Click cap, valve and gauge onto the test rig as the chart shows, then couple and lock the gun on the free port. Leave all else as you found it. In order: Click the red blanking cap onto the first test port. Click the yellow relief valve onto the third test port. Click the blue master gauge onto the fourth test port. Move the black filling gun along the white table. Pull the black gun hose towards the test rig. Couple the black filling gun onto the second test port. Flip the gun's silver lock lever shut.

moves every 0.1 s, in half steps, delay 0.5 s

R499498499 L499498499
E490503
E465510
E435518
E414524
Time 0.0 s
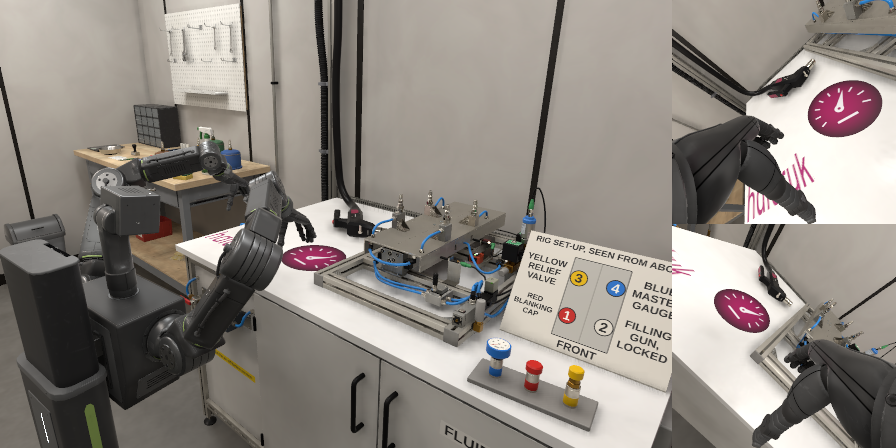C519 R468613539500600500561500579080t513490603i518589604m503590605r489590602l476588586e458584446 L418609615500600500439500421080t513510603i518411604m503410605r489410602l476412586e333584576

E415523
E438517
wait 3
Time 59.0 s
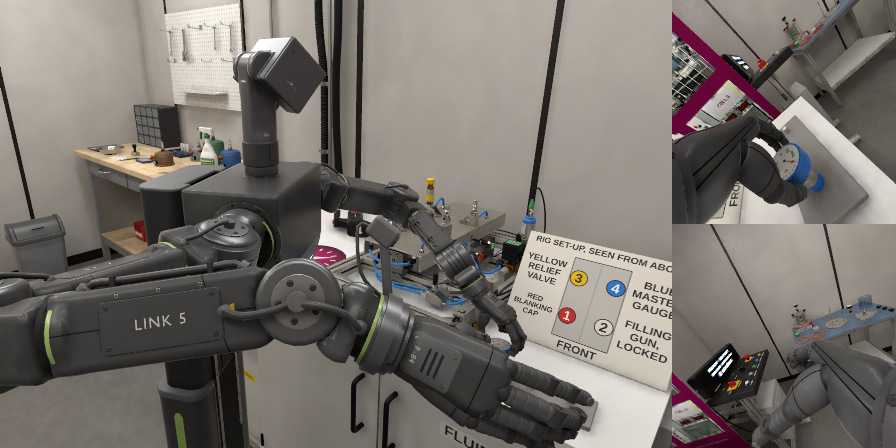C519 R538561334579542544548500412080t513490603i518589604m503590605r489590602l476588586e418556338 L584640459513599489426517565049t513492604i520431605m505430605r492466555l482467550e539588551

Lt501486499i500508499m500505498r500500498l500500498
Lt501477497i499512498m500509497l501500498
Lt501477497m500510497r500500497
Lt502476496i499512498m500512497l501500498
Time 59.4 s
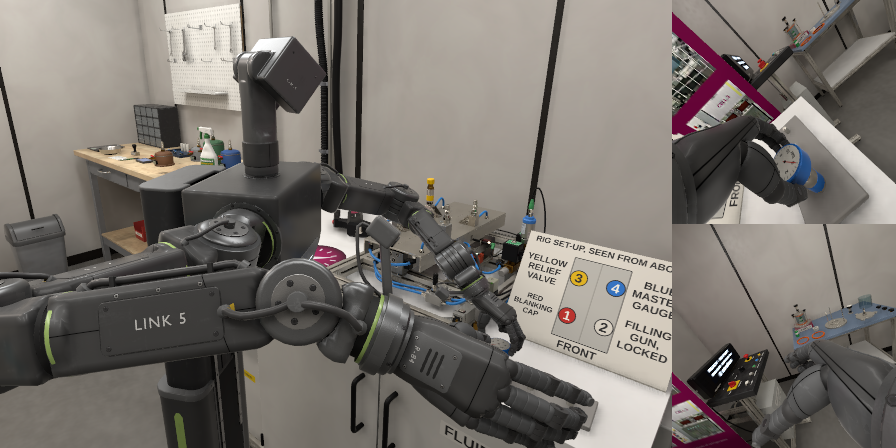C519 R538561334579542544548500412080t513490603i518589604m503590605r489590602l476588586e418556338 L584640459513598489426517565048t513494605i520432605m505435606r492466555l482467550e539588551

Lt502476496r500500498
Lr500500498l500500498
Lr500500498l500500498
hold
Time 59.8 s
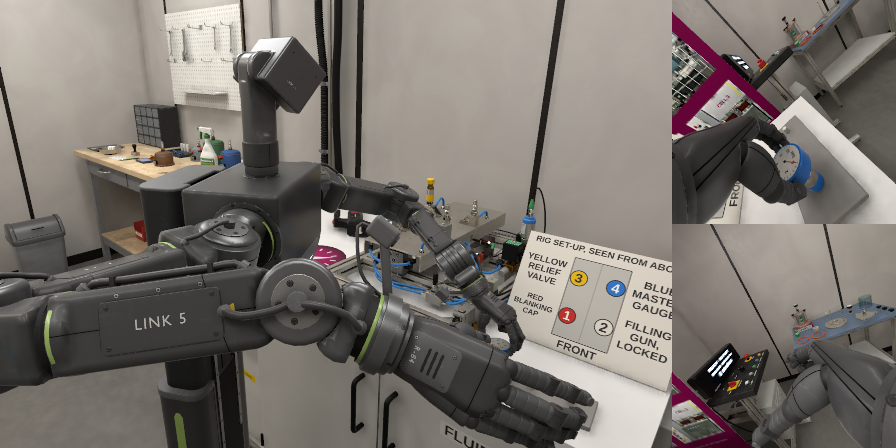C519 R538561334579542544548500412080t513490603i518589604m503590605r489590602l476588586e418556338 L584640459513599489426517565044t512491605i520435605m505435605r492466553l483467548e539588551

Lr500500498l500500498
L499486502
L499460502
L506430512500498500500t502475496r500499498l500499499
L516406532500492500500e498450523
L529396559500486500500e487440538
L541398583500480500500e476442545
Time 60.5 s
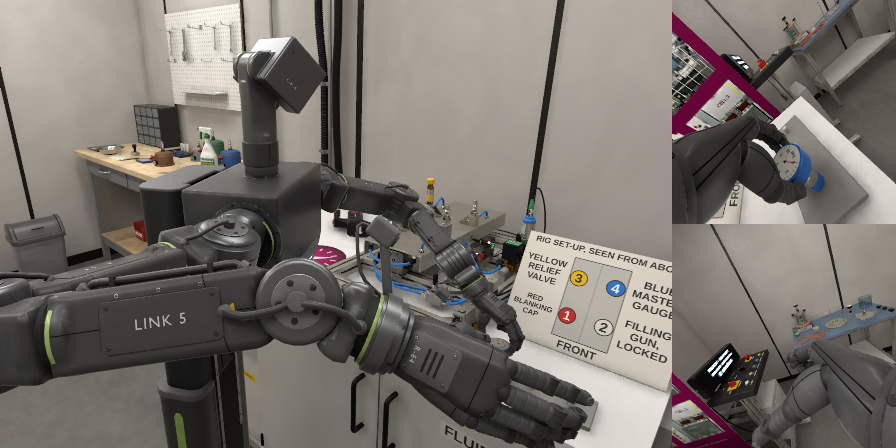C519 R538561334579542544548500412080t513490603i518589604m503590605r489590602l476588586e418556338 L584640459513599489426517565043t512492605i520435605m506436605r492466549l482467544e539588551

L550404597500476500500r499499499l500499499e470448547
L554408605500474500500e465454546
L554412608500474500500e464460541
Re501504498 L551414608500474500500e464462538
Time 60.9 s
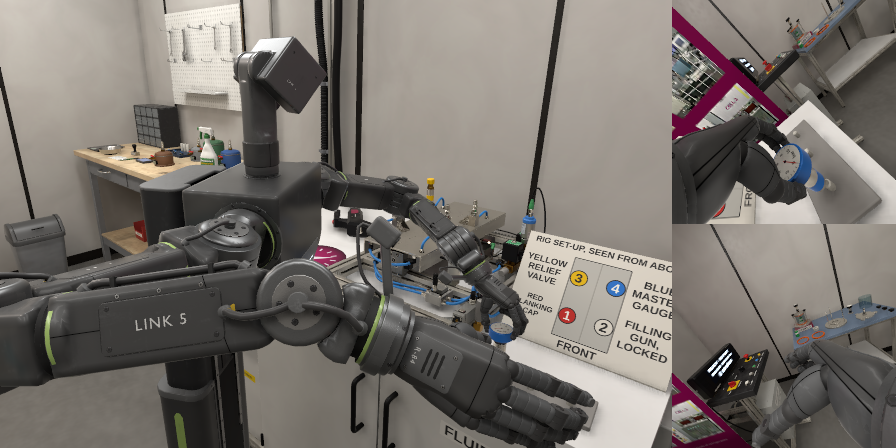C519 R538561334579542544548500412080t513490603i518589604m503590605r489590602l476588586e418556338 L587627463513599489424517562043t513492605i520435605m506436605r492466548l482466543e539581554

L551420613500472500500e462468537
L548424616500472500500e465472534
L547428620500470500500e468472529
L545430624501470498500
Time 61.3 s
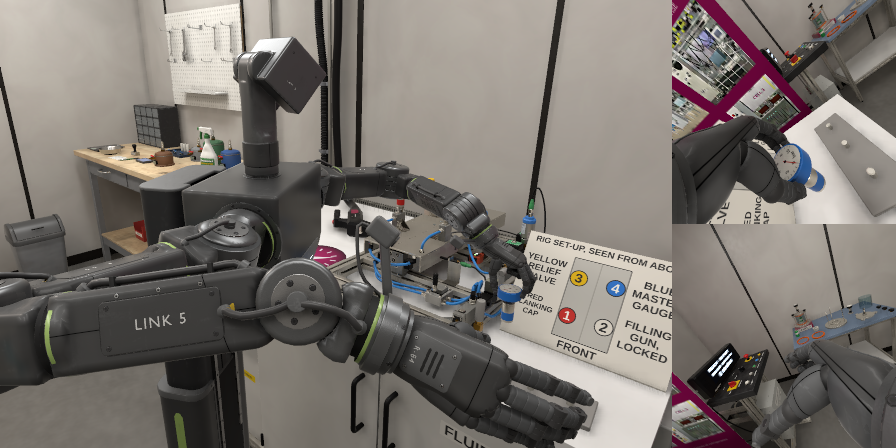C519 R538561334579542544548500412080t513490603i518589604m503590605r489590602l476588586e418556338 L596612479515599491416517551043t512492605i520435605m506436605r491465547l482465542e533573562

L543434627501470498500
L539440629501468498500
L536446632501468498500
L533450632500468500500
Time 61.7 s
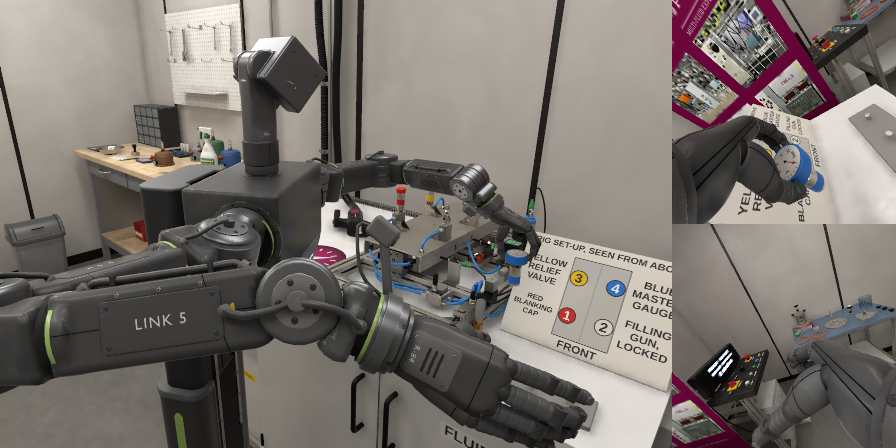C519 R538561334579542544548500412080t513490603i518589604m503590605r489590602l476588586e418556338 L604600498515599493409517537043t513492605i520435605m506436605r491465547l482465542e527568568

L530454637500468500500
L527460638500468500500
L522464641501466498500t503475495r500499500
L519468642501466498500
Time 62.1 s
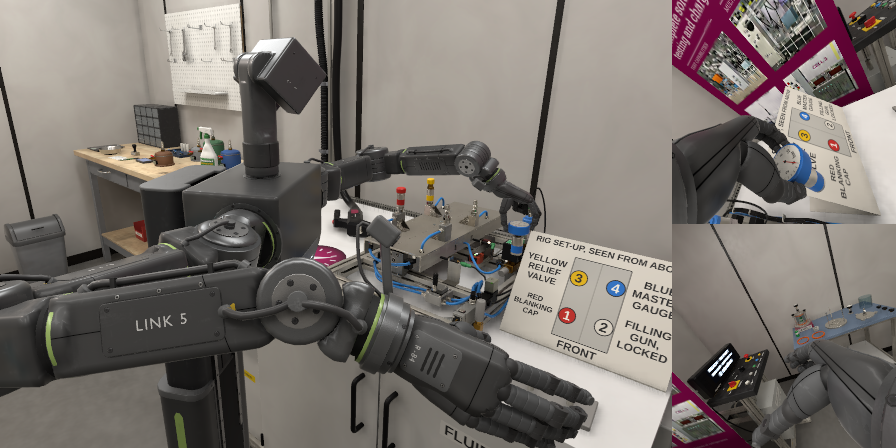C519 R538560334579542544548500412080t513490603i518589604m503590605r489590602l476588586e418557338 L611590519517599496404517521043t513492605i520435605m506436605r491465547l482465542e522565571

L515472644503466500500
L512476644503466500500
L507480645503466500500
L502482644501466498500e498488499
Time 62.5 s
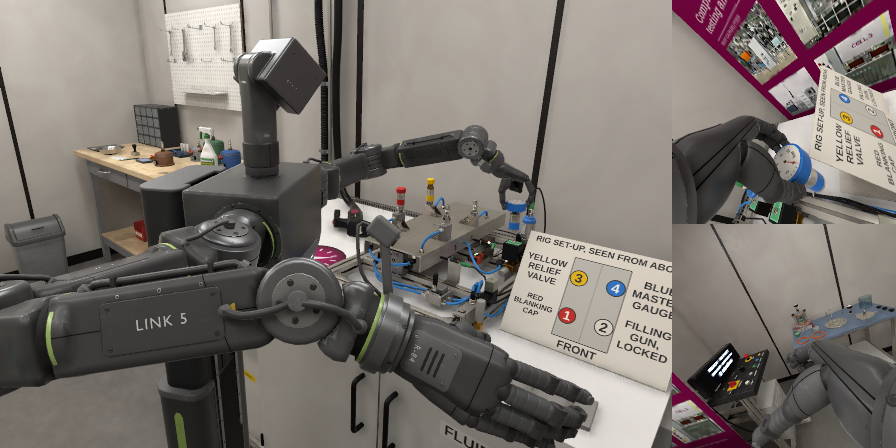C519 R538560334579542544548500412080t513490603i518589604m503590605r489590602l476588586e418557338 L617583542517599499401517503043t513492605i520435605m506436605r491465547l482465542e519564573

L498486646501466498500
L494488645501466498500
L491490646503466500500
L487492645503466500500
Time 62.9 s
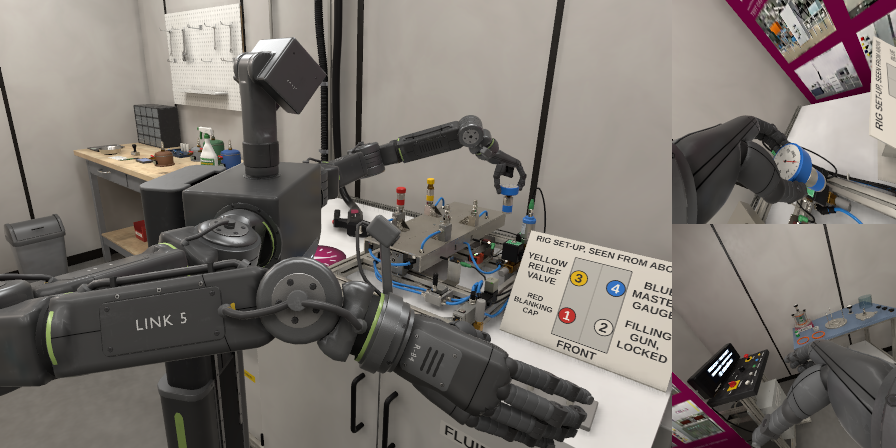C519 R538560334579542544548500412080t513490603i518589604m503590605r489590602l476588586e418557338 L619580563517599502402517486043t514491605i520435605m506436605r491464547l482465542e519563573

L486494642503466500500
L483494640503468500500
L484500618503472500500t501476496i498512498
L486508589503478500500
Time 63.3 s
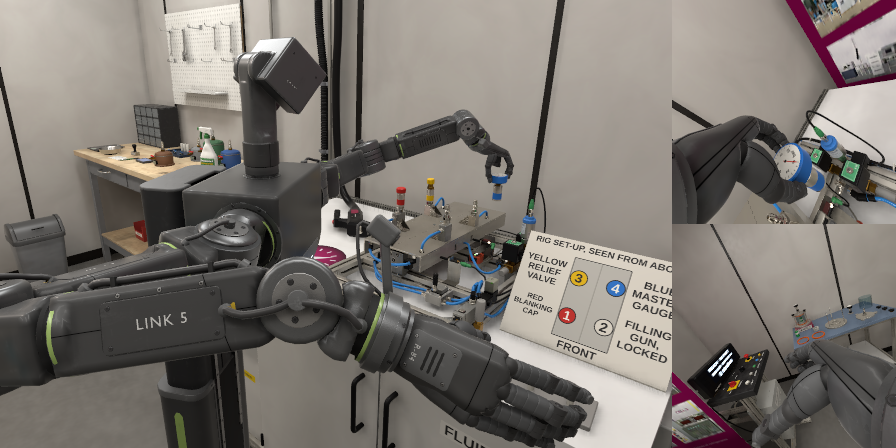C519 R538560334579542544548500412080t513490603i518589604m503590605r489590602l476588586e418556338 L619577591516599505408517466043t514491605i520435605m506436605r491464547l482465542e519561573

L489512554
hold
hold
L499498502503498500500
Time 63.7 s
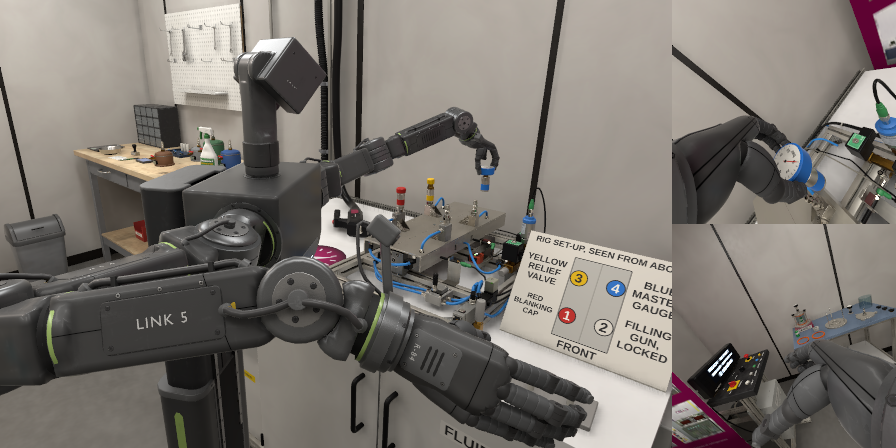C519 R538560334579542544548500412080t513490603i518589604m503590605r489590602l476588586e418556338 L617577614515599507415516450043t514491605i520435605m506436605r491464547l482465542e525559569

L498498499
Lt500476496
hold
hold
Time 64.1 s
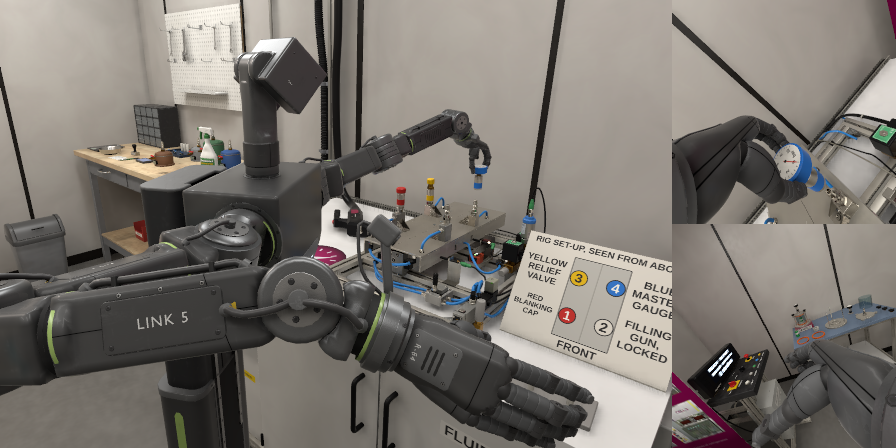C519 R538560334579543544548500412080t513490603i518589604m503590605r489590602l476588586e418556338 L616579621515599509418517445043t514491605i520435605m506436605r491464547l482465542e529557566

hold
hold
L495494496
L496494495
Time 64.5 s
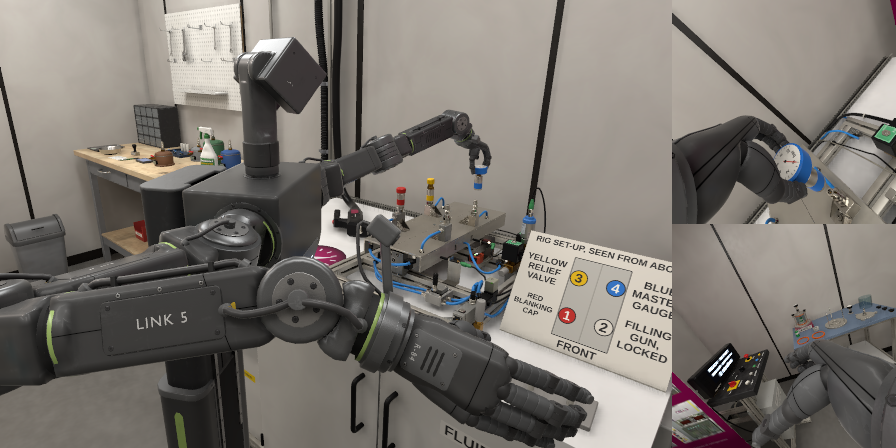C519 R538560334579543544548500412080t513490603i518589604m503590605r489590602l476588586e418556338 L616579621514598510418517445043t513491605i520435605m506436605r491464547l482465542e529558566

hold
hold
hold
L497510498
L494526498
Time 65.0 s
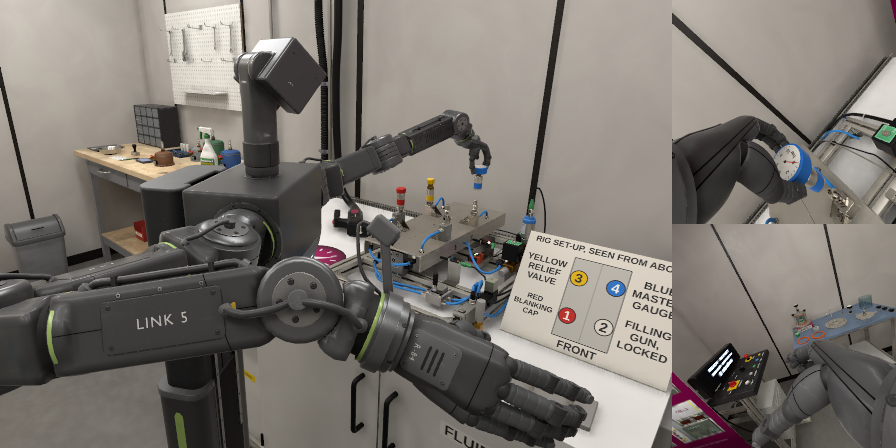C519 R538560334579543544548500412080t513490603i518589604m503590605r489590602l476588586e418556338 L616579621515598510418517445043t513492605i520435605m506436605r491464547l482465542e528558566

L493538500
L493542500
L496540499
L496538499
L497534498
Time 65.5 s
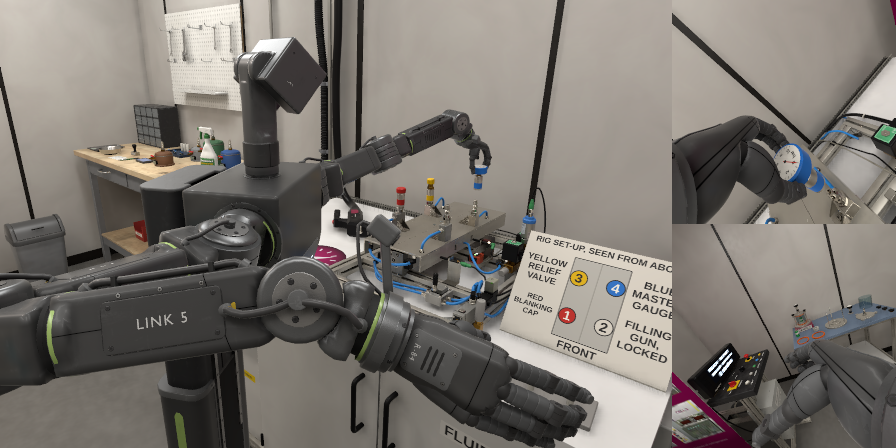C519 R538560334579542544548500412080t513490603i518589604m503590605r489590602l476588586e418556338 L616580621514598510418517445043t513492605i520435605m506436605r491464547l482465542e528559567

L497530498
L497518498
L496508499
hold
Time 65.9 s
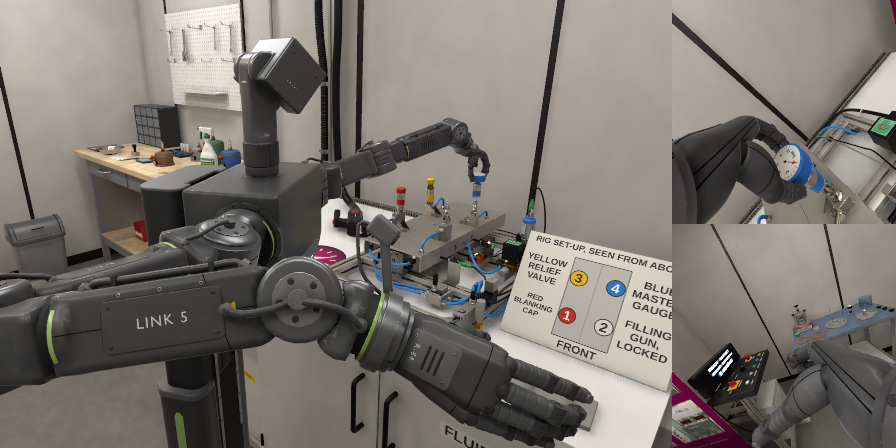C519 R538560334579543544548500412080t513490603i518589604m503590605r489590602l476588586e418556338 L615586621515598510418518445043t513492605i520435605m506436605r491464547l482465542e525562569

hold
hold
L497504498t502462489i499518496m499517494l500500501
L497512498t505450479i498526493m499524490
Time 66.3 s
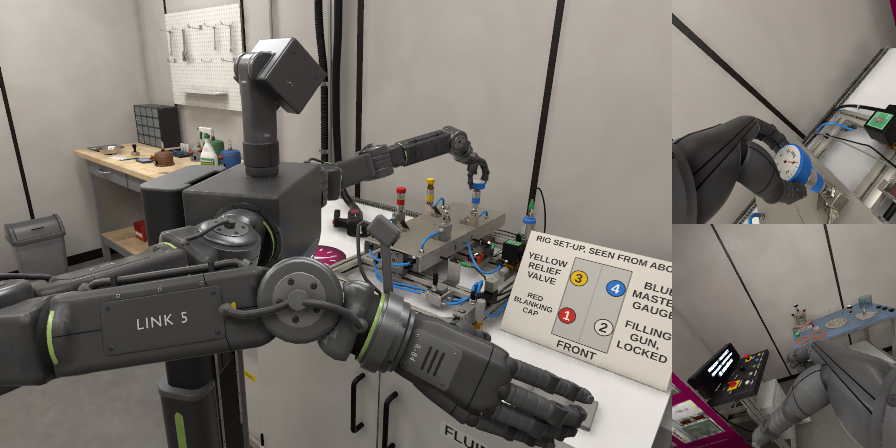C519 R538560334579543544548500412080t513490603i518589604m503590605r489590602l476588586e418556338 L615592621515598510418517445043t513492605i520435605m506436605r491464547l482465542e524564570

L496520499t505449478i497526492m499525490
L496522499t506448476i497528491m499527489
L498522499
L500522500t507448476i496528491
L500522500
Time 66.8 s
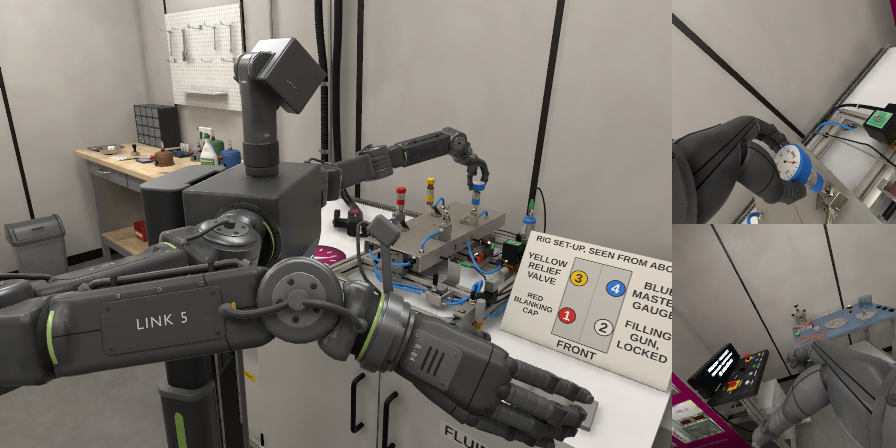C519 R538560334579542544548500412080t513490603i518589604m503590605r489590602l476588586e418556338 L615594621515598510418517445042t512491604i521436605m505436605r491464547l481465543e524565570

L500522500t514448476m493528488
L500526503
L502532507
Lt514449476l500500499
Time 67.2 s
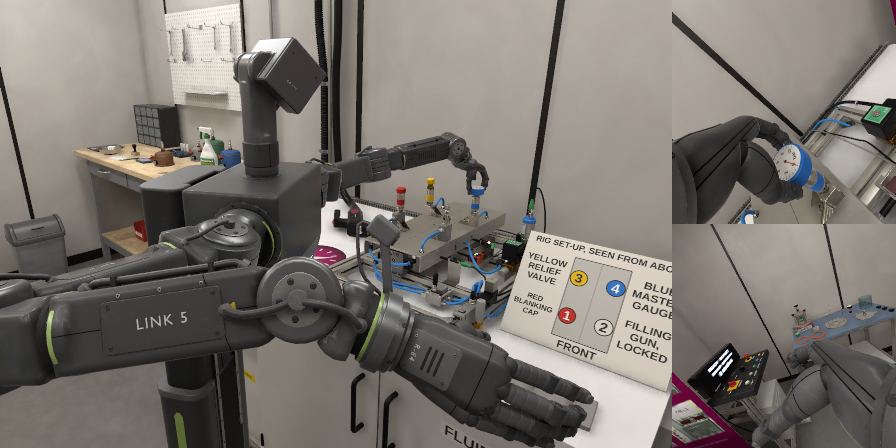C519 R538560334579542544548500412080t513490603i518589604m503590605r489590602l476588586e418556338 L615597621515598510418517445041t507490604i525438605m511436605r491464547l481465543e523566570

Lt508450476m505527488
L504516505
L503504502
L502492501
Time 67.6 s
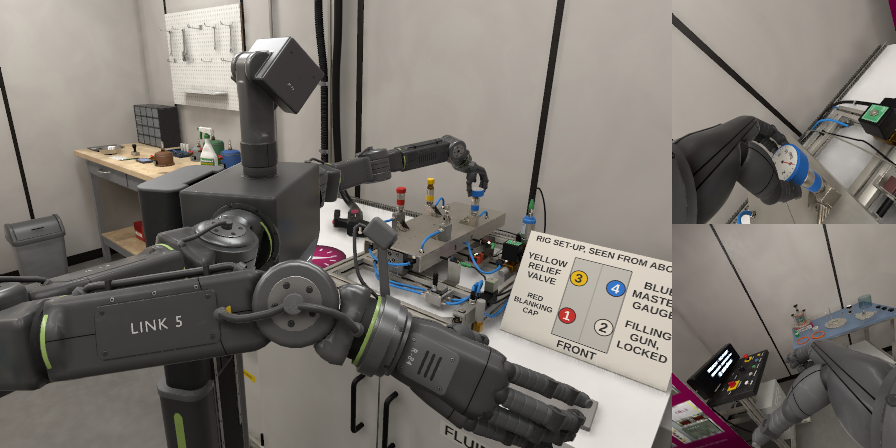C519 R537561333579542544548500412080t513490603i518589604m503590605r489590602l476588586e418556338 L615599621515598510418518445041t510489604i519434605m499436605r491464547l481465543e524567570

L500484500
L498484499
hold
Lm508524489
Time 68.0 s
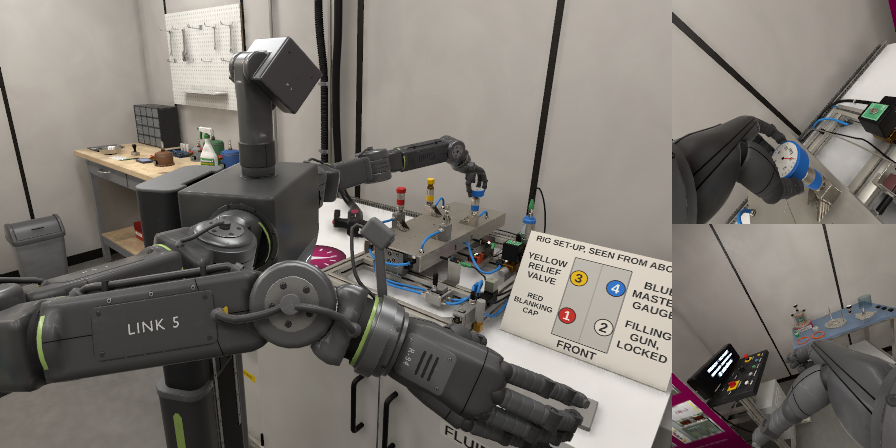C519 R537561333579542544548500412080t513490603i518589604m503590605r489590602l476588586e418557338 L615599621515598509418517445039t512487604i519433605m497438605r491464547l481465542e524567570

hold
hold
Lm499528486
L500486490
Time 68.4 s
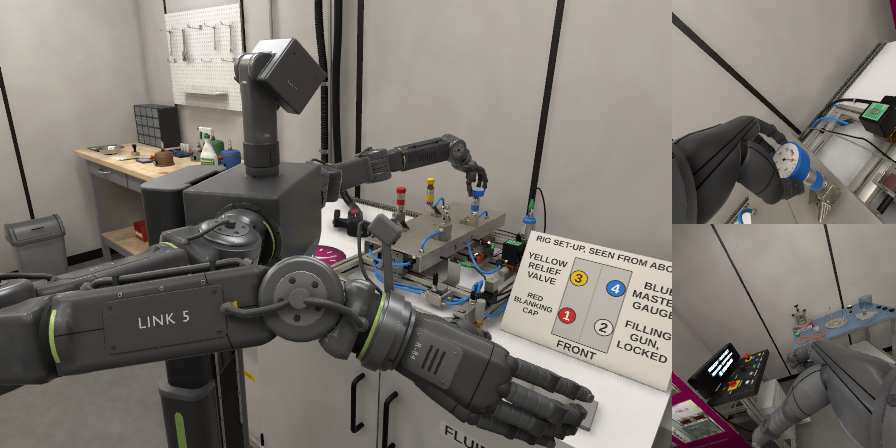C519 R538560335579543544548500412080t513490603i518589604m503590605r489590602l476588586e418557338 L615598621513599509418516445039t512488604i519433606m497439605r491464547l481465542e523567570

Lt508451477i495529491
Lt505472493i498516497m501515494
Lt502500500i501500500m502501500
Lt501501500i501499500m502499500
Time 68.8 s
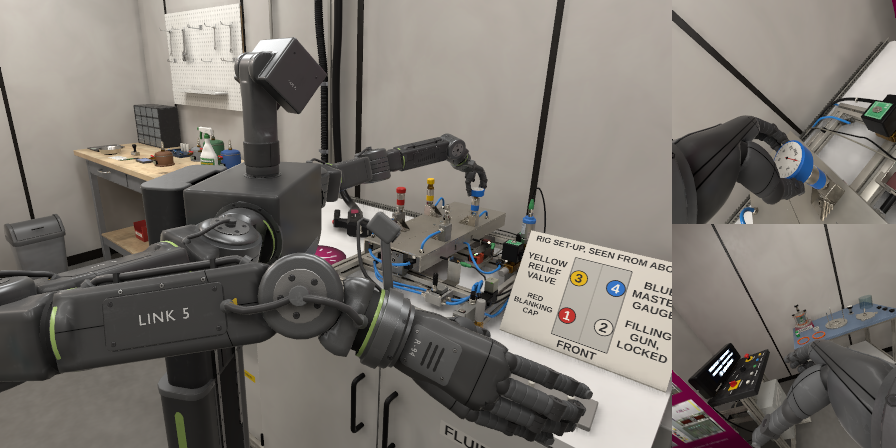C519 R538560335579543544548500412080t513490603i518589604m503590605r489590602l476588586e418556338 L615598622513599509419516444040t512488604i522434606m506436606r491464547l481465542e523566571

L498488493t501501500i500498500m501498500
Lt501500500i500498500m501498500
Lt501501500i500498500m501499500
Lt502506499i500492499m502495498r500501503l501501503
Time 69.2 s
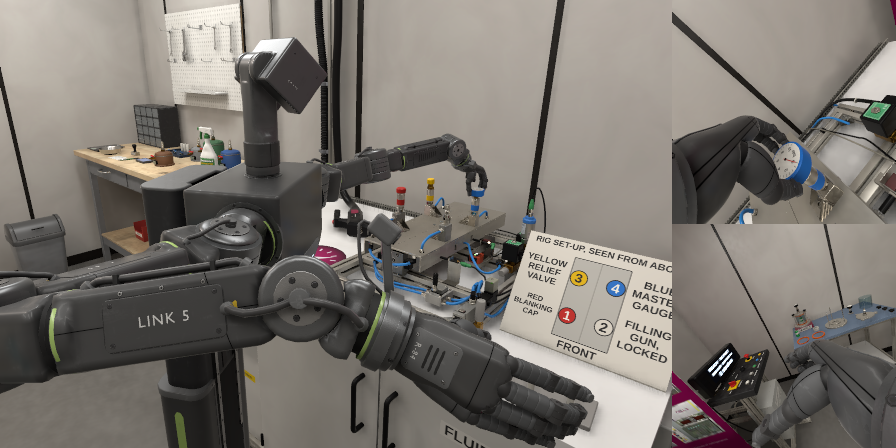C519 R538560335579543544548500412080t513490603i518589604m503590605r489590602l476588586e418556338 L615598621514599509418517445042t510490604i522434606m503436607r491464547l481465542e523566571

Lt501508500i499488500m502490498
Lt501511500i498487500m501485498r500502506l501502505
Lt501507501m500492500r500500503l500501503
Lt500503500i499498500m499498500r500500503
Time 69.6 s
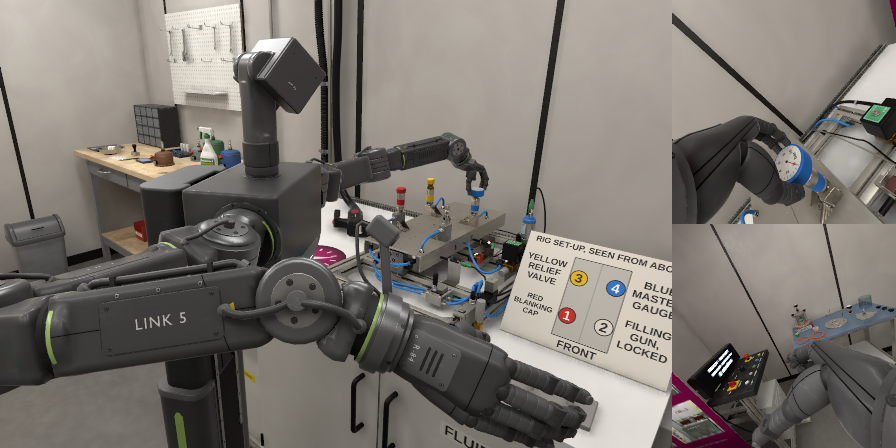C519 R538560334579542544548500412080t513490603i518589604m503590605r489590602l476588586e418556338 L615597621515598510418517445048t511492604i522431606m504431607r491464547l481465542e523566571

Li500503500r500500502l500500501
L498486499t500499500i500504500l501501502
L498464499r500500502
L498438499l501500501e512472491
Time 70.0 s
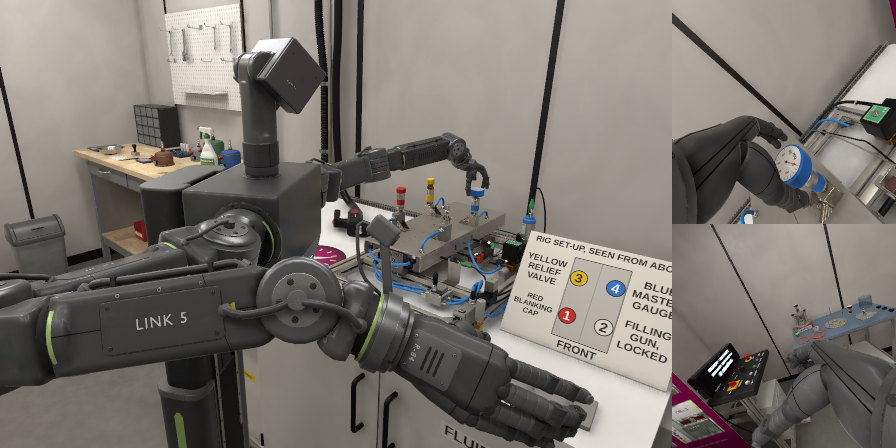C519 R538560334579542544548500412080t513490603i518589604m503590605r489590602l476588586e418556338 L615597621515598510418517445072t512502604i520416606m506418605r491466552l482467547e523566571

L497418498r500500501l500499501
L497416498r500501501
L496428499
L498450499
hold
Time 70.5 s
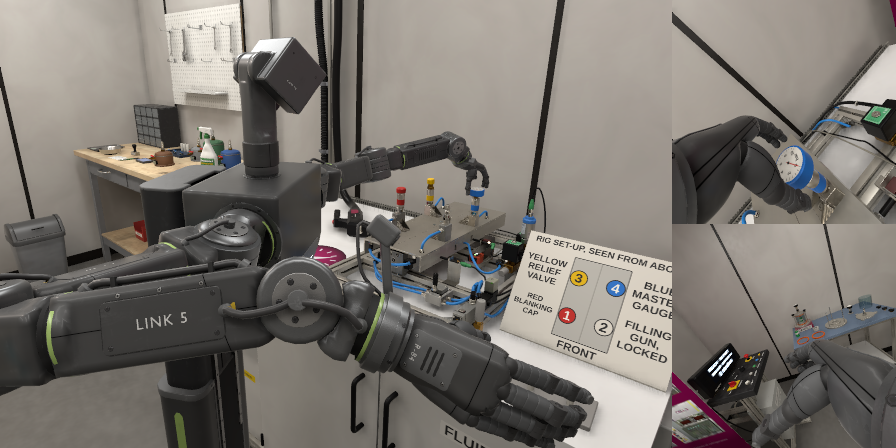C519 R538560334579542544548500412080t513490603i518589604m503590605r489590602l476588586e418556338 L615594621515598510418517445069t512502604i520420606m505420605r492466555l482468549e524565570

hold
hold
hold
hold
